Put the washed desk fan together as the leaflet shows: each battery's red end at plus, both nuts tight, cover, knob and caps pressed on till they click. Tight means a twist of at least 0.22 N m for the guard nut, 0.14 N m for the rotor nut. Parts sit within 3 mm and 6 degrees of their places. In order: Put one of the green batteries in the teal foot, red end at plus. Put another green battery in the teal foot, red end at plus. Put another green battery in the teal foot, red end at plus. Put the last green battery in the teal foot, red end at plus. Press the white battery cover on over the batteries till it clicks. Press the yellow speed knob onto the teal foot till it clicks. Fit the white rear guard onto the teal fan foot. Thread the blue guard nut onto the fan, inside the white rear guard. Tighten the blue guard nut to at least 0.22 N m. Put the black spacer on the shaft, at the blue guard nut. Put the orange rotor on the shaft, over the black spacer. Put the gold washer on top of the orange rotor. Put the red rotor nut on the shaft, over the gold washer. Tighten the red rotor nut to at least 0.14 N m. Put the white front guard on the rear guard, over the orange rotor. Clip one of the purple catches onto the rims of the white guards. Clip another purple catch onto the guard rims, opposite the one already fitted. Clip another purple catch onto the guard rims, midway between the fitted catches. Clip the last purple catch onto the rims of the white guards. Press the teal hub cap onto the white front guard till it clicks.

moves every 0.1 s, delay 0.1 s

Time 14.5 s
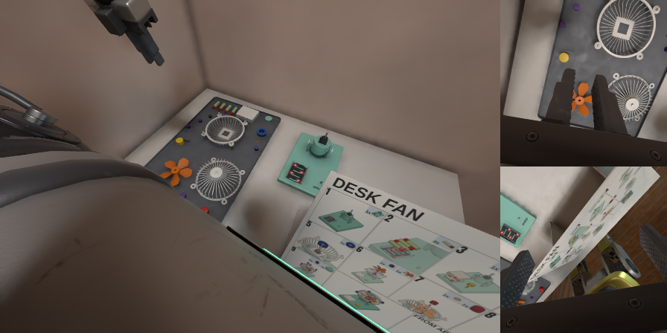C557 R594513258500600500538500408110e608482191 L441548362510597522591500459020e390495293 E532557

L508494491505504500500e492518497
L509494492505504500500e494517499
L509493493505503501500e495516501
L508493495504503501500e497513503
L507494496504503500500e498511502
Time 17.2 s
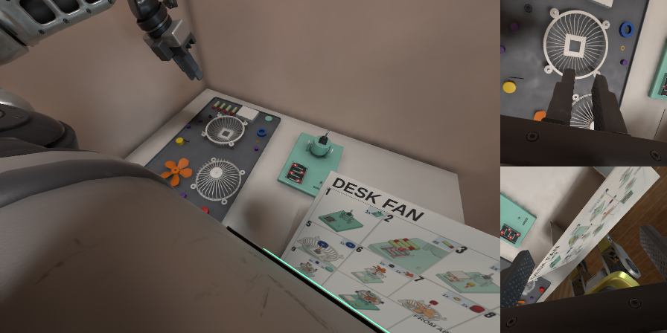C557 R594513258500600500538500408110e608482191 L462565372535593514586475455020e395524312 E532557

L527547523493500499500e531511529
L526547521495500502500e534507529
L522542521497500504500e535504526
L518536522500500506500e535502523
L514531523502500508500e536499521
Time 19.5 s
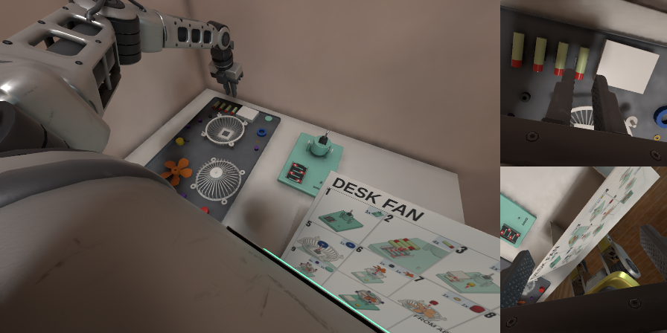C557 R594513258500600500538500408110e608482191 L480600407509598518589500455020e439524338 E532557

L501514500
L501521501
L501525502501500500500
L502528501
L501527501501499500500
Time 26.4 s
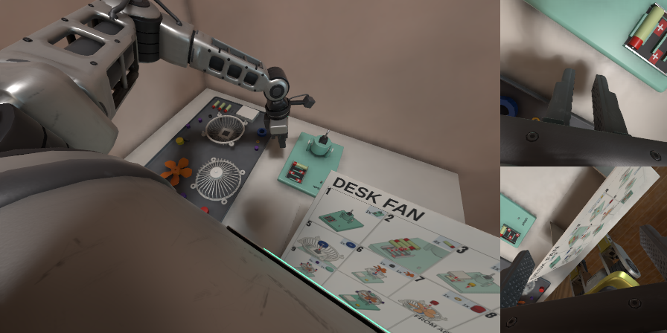C557 R594513258500600500538500408110e608482191 L523607352526596500497500400020e445523339 E532557

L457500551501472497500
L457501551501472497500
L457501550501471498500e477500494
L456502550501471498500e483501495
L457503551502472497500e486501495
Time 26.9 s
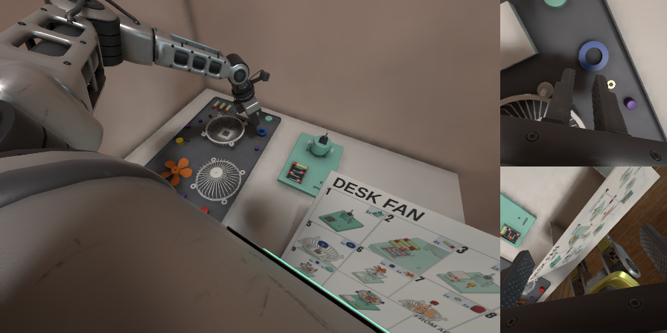C557 R594513258500600500538500408110e608482191 L502607377528595514544500410020e432524336 E532557

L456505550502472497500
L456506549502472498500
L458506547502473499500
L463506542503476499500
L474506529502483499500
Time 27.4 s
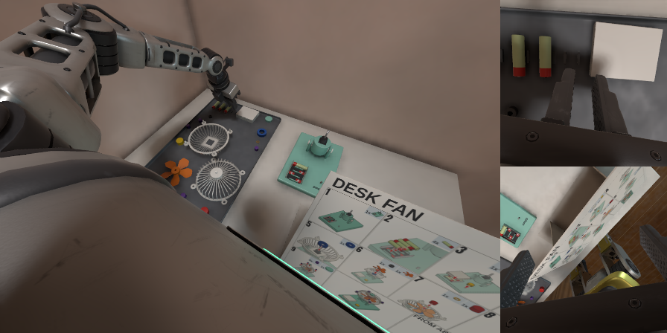C557 R594513258500600500538500408110e608482191 L479610403520593530583500444020e428527335 E532557

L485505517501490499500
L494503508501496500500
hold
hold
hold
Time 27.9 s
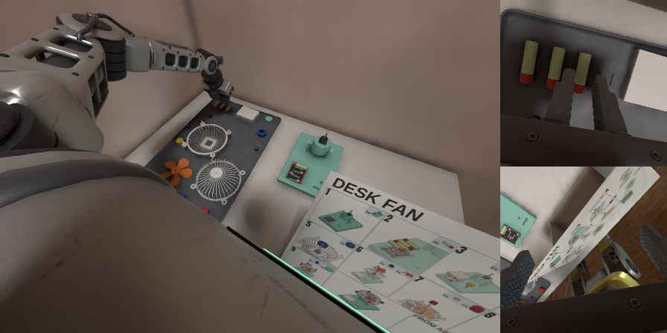C557 R594513258500600500538500408110e608482191 L473612410517593534590500455020e430530335 E532557

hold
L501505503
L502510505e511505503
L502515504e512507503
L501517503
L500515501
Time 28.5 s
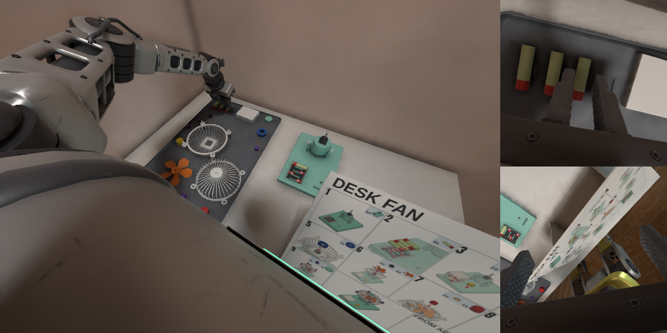C557 R594513258500600500538500408110e608482191 L473616411517593534589500455020e433532336 E532557

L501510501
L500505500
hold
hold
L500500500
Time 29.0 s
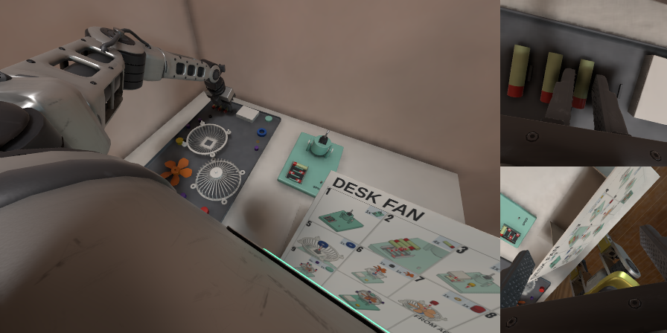C557 R594513258500600500538500408110e608482191 L473620412517593534589500455020e436535336 E532557

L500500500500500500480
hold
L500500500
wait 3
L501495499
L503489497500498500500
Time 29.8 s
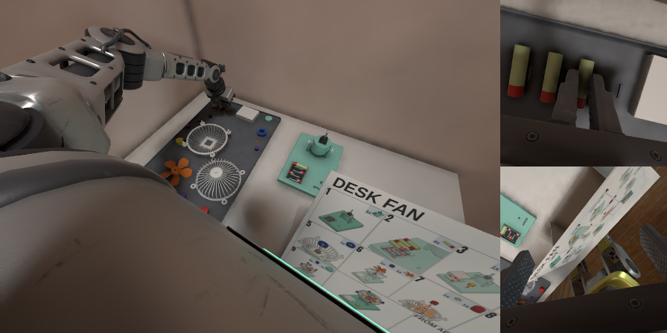C557 R594513258500600500538500408110e608482191 L473620411517593534589500455013e435534336 E532557

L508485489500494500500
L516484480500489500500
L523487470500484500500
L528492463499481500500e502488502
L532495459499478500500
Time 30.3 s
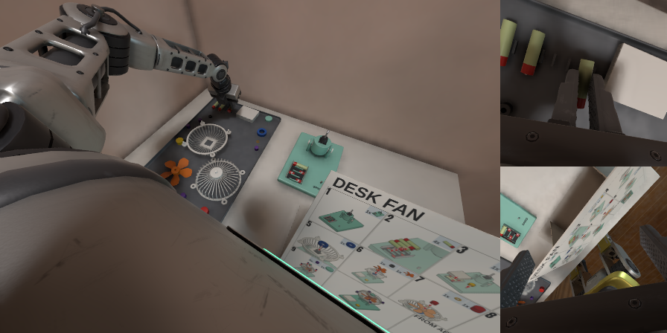C557 R594513258500600500538500408110e608481191 L481613401510593536596501473013e433526337 E532557

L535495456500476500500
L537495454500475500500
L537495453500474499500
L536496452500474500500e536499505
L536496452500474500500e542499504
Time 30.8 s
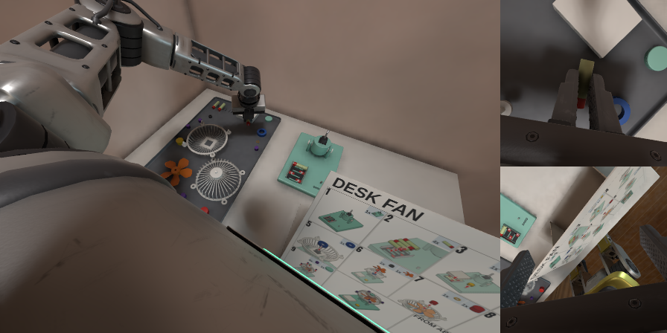C557 R594513258500600500538500408110e608482191 L498611379495593537599500512013e442525339 E532557

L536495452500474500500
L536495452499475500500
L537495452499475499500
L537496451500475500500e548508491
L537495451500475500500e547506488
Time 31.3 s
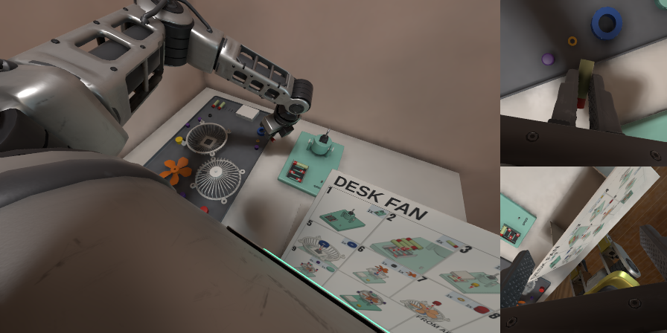C557 R594511258500600500538500408110e608481192 L518607353479593531583500556013e465525339 E532557

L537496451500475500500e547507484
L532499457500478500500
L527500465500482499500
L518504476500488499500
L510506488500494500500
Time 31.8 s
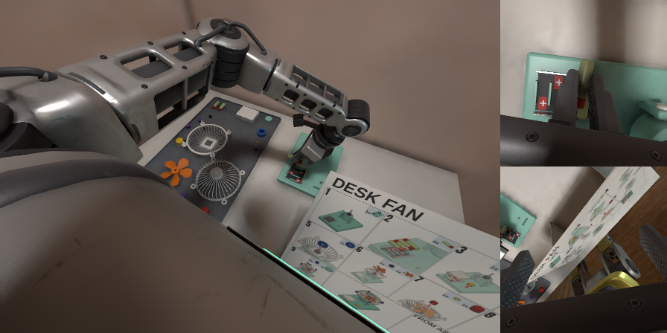C557 R594513258500600500538500408110e608482191 L537607328467593519550500586013e489532330 E532557

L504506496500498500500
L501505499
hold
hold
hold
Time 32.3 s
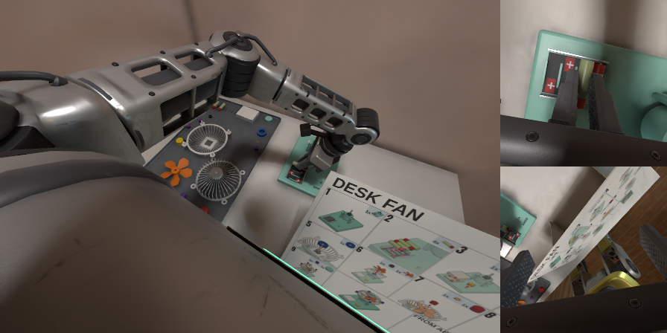C557 R594513258500600500538500408110e608482191 L539609326466593518547500588013e491534328 E532557

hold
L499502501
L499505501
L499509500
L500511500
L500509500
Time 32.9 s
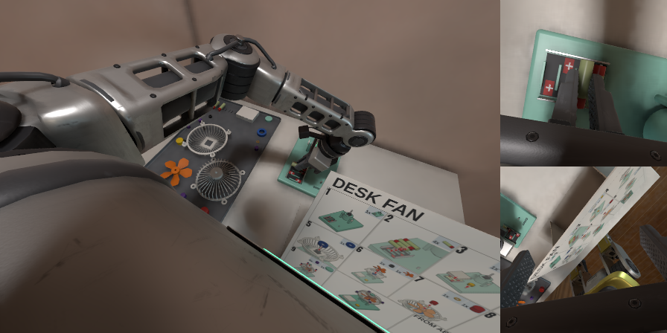C557 R594513258500600500538500408110e608482191 L539612326467593518548500588013e491535328 E532557

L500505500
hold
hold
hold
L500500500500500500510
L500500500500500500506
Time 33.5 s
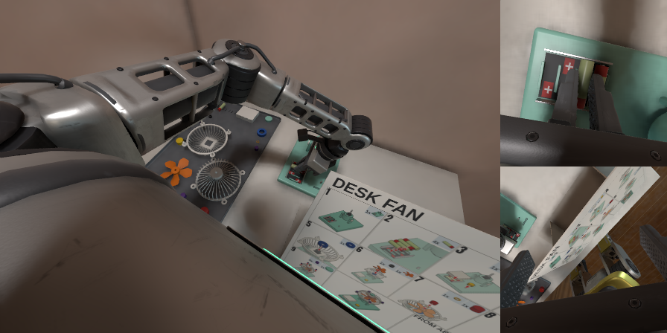C557 R594513258500600500538500408110e608482191 L539614326467593518548500588013e491536328 E532557

hold
hold
L500497501
L499492501
L494488507500503500500
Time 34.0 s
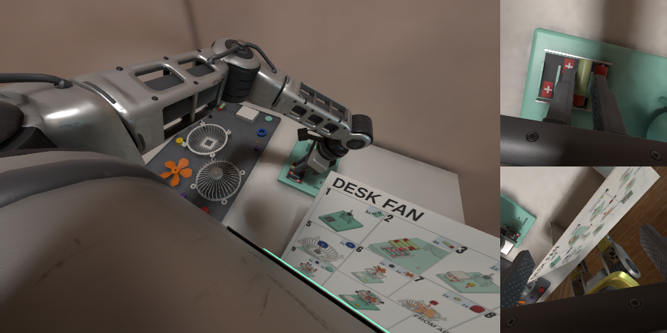C557 R594513258500600500538500408110e608482191 L538613326467593518548500588019e491536328 E532557

L486486517500508500500e483484512
L476489528500514500500
L468495539500519500500
L462500546500522500500
L460501548500524500500e453489514
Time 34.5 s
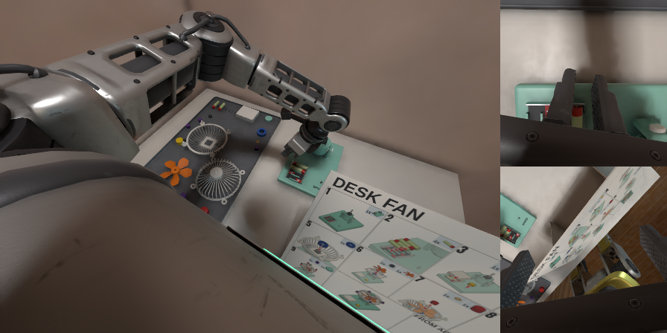C557 R594513258500600500538500408110e608482191 L527608341472593525567500574019e479529335 E532557

L460502547500524500500e453488510
L461502547500524500500e453490507
L461502547500524500500e453493503
L461501547500524500500e454495500
L461500547500524500500e456494496
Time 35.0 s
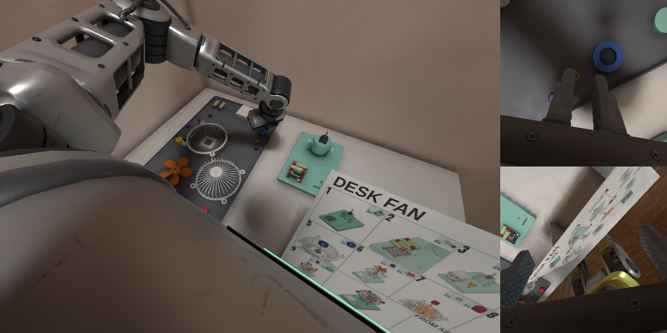C557 R594512258500600500538500408110e608482191 L505609366486593535593500538019e452524339 E532557

L460502546500524501500e459497494
L461501547500524501500e465498493
L461502547500524500500e471502493
L462501546500524500500e475502492
L461502544501523500500
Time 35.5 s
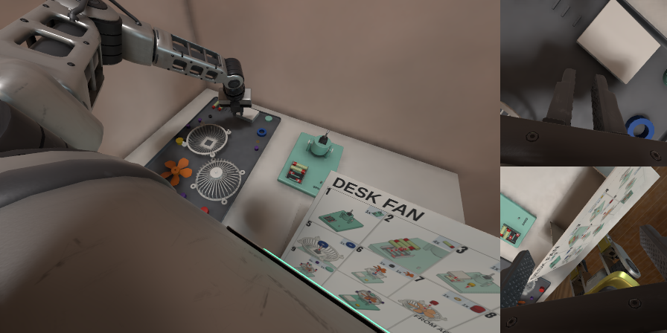C557 R594513258500600500538500408110e608482191 L484610392502593537600500494019e432523337 E532557

L463502542501522500500
L466503539500521500500
L473503533500518500500
L482504521501513501500
R500500500 L491503511501507501500
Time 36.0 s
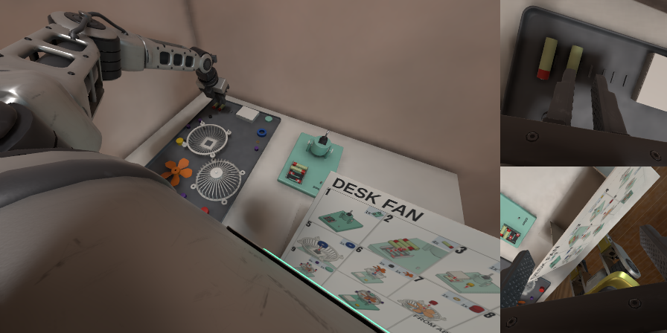C557 R594513258500600500538500408110e608482191 L467612412516593534591499459019e428529335 E532557

L497501504
L500500501500501500500
hold
hold
L501505502
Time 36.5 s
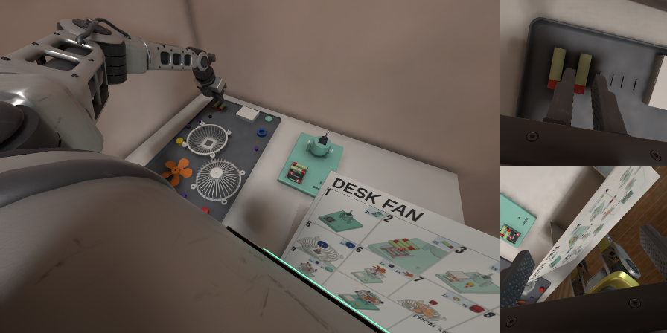C557 R594513258500600500538500408110e608482191 L465612414517593533589500455019e429532335 E532557

L502511505
L502516504
L502517503
L501515501
L501510500
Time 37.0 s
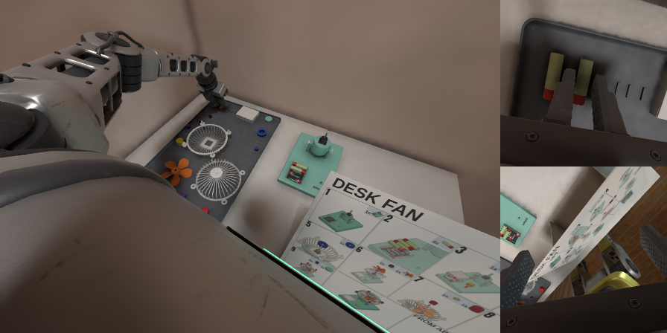C557 R594513258500600500538500408110e608482191 L466620415517593533589500455019e435537336 E532557

L500505500500499500500
hold
hold
hold
L500500500500500500482
hold
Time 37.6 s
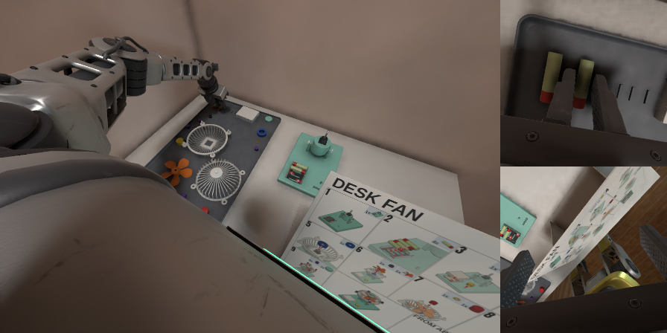C557 R594513258500600500538500408110e608482191 L466621415517593533590500456016e435538336 E532557

hold
hold
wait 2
L501494499500501500500
L503488497500502501500
L509481488501506501500e485481501
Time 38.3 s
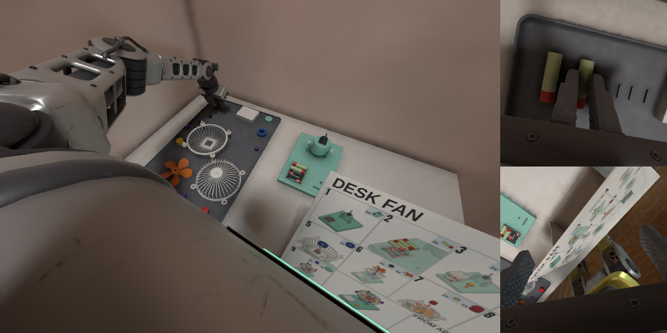C557 R594513258500600500538500408110e608482191 L466620415517593533589500455013e435538336 E532557

L518478476501512501500e478474497
L528480463501518502500
L535483454501522503500
L539486450502524503500
L540488449502525503500
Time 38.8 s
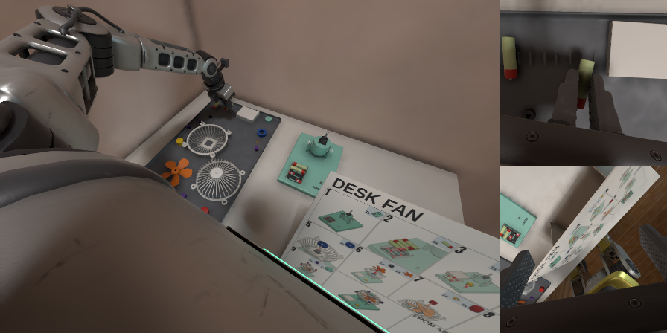C557 R594513258500600500538500408110e608482191 L478610400522593531575504434013e425527334 E532557

L540492449502526502500e498492500
L540495449503526502500e503492502
L540498448503526502500e508496503
L541500447503526501500e512499505
L541500448503525501500e515500506
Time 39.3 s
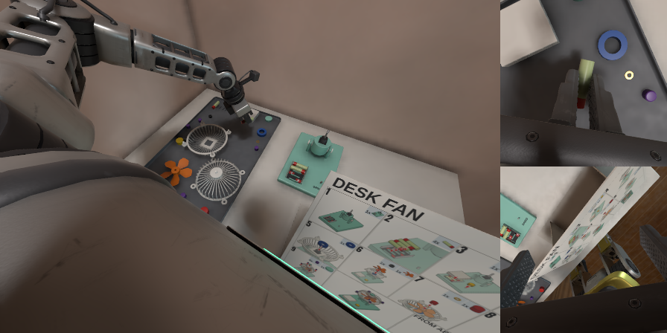C557 R594513258500600500538500408110e608482191 L499606372530592524536512408013e424522334 E532557

L540500448503525501500e521500508
L540500448504526500500e525499509
L540500447504526499500
L540500447503525499500
L539500449503525499500
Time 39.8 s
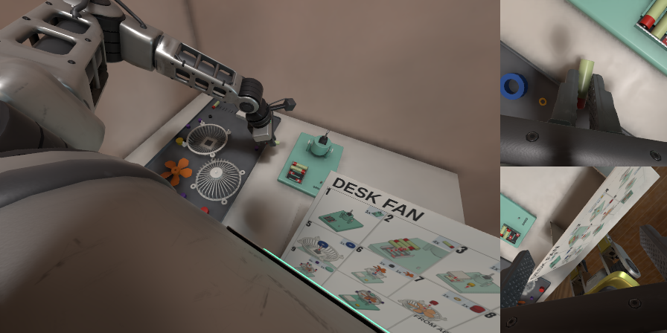C557 R594513258500600500538500408110e608482191 L521606344539591513489519402013e436522338 E532557

L535502454503522499500e536501505
L528504462502518499500
L518506476501512499500
L509507488501506499500
L503506496
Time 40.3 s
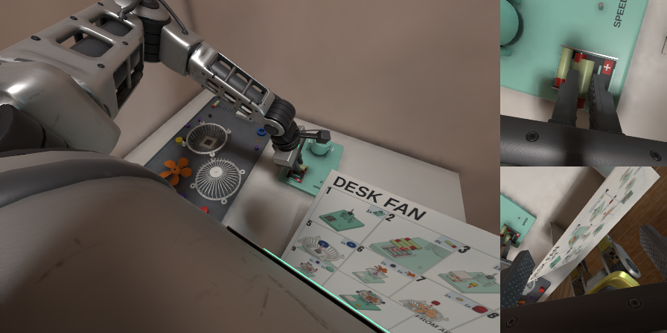C557 R594512258500600500538500408110e608481192 L538607322543590502455524414013e454524340 E532557

L500504499
L500502500
hold
hold
L500503501
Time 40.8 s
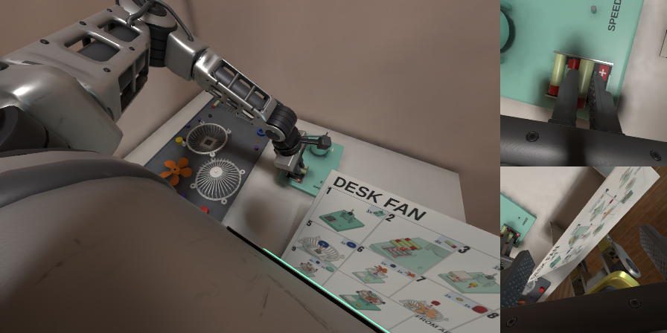C557 R594512258500600500538500408110e608481191 L539609321543590502454524414013e454525340 E532557

L500507501
L500511501
L500512500
L500509500
L500505500
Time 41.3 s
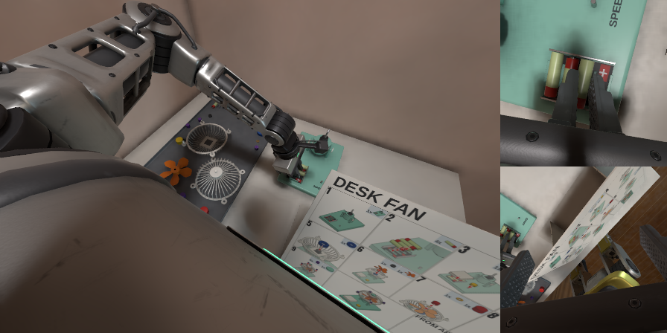C557 R594512258500600500538500408110e608481191 L539613321543590502454524414013e455528339 E532557

hold
L500501500
hold
hold
L500500500500500500510
L500500500500500500506
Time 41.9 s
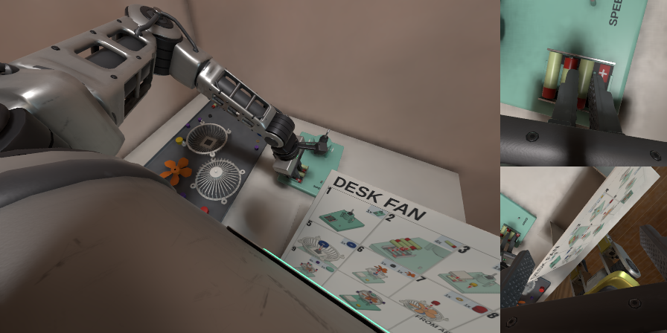C557 R594512258500600500538500408110e608481192 L539614321543590502454524414013e455529339 E532557

hold
hold
L500497500
L500492500
L499484503500499500500
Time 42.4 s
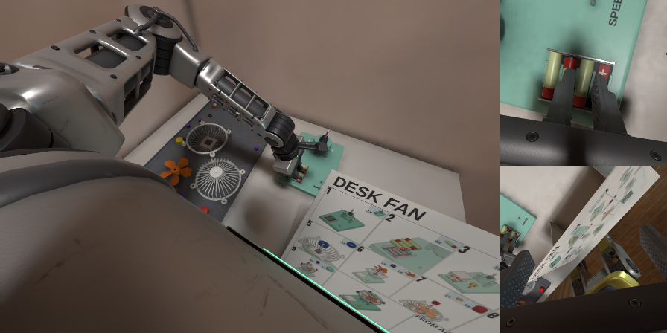C557 R594512258500600500538500408110e608481191 L538614321543590502454524414019e455528339 E532557

L495477507499497500500
L487477516499493501506
L477486528498487501500e473487499
L468495539497482501500e467492497
L462501546497478501500e463496495
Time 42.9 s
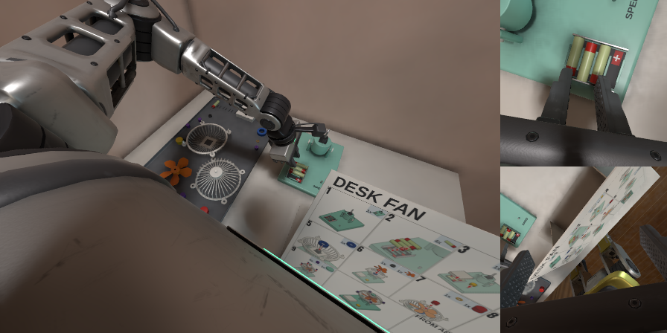C557 R594513258500600500538500408110e608481191 L531604331542591507467522408025e443522339 E532557

L460503549496477501500
L460504549496477501500
L459504549497476500500
L459504549497476500500
L459503549497477500500e480499493
